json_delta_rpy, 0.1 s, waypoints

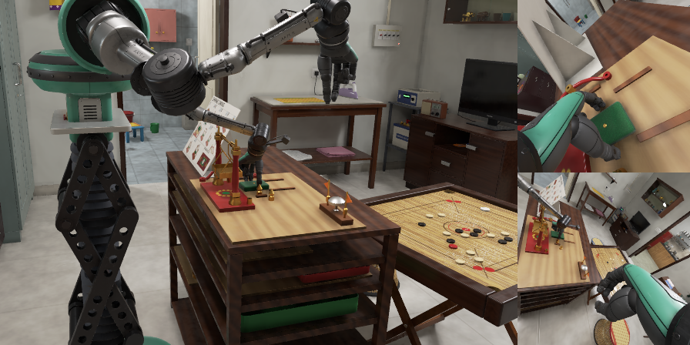R 470 -413 427, 6 5 -100, 65 76 8, 14, tips 14 32 124, 24 61 126, 6 61 125, -10 40 66, -22 39 59. L 522 187 27, 1 -8 -100, 4 -100 8, 83, tips 15 2 125, 23 -96 125, 6 -96 125, -10 -40 66, -21 -39 59. Base. Camera -61 -1365 563, 35 89 -29, 94 -35 3

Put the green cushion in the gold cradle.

{"right": {"position": {"x": 0.8, "y": 0.8, "z": 0.0}, "rotation": {"roll": 0.1, "pitch": -0.1, "yaw": 0.0}, "grip": 0.14, "thumb": {"thumb_x": 0.1, "thumb_y": -0.3, "thumb_z": 0.0}, "index": {"index_x": 0.0, "index_y": -1.0, "index_z": -0.2}, "middle": {"middle_x": -0.4, "middle_y": -1.2, "middle_z": -0.4}, "ring": {"ring_x": -0.1, "ring_y": 0.1, "ring_z": -0.1}, "little": {"little_x": 0.3, "little_y": 0.0, "little_z": 0.0}}, "left": {"position": {"x": 0.0, "y": 0.2, "z": -2.6}, "rotation": {"roll": -0.3, "pitch": 0.0, "yaw": -0.7}, "grip": 0.87, "thumb": {"thumb_x": 0.1, "thumb_y": 0.3, "thumb_z": 0.0}, "index": {"index_x": 0.0, "index_y": -0.1, "index_z": 0.0}, "middle": {"middle_x": 0.1, "middle_y": -1.0, "middle_z": 0.4}, "ring": {"ring_x": 0.8, "ring_y": -0.2, "ring_z": 0.0}, "little": {"little_x": 0.5, "little_y": 0.1, "little_z": 0.1}}, "base": {"forward": 0.3, "left": -0.5, "turn_left": 0.0}}
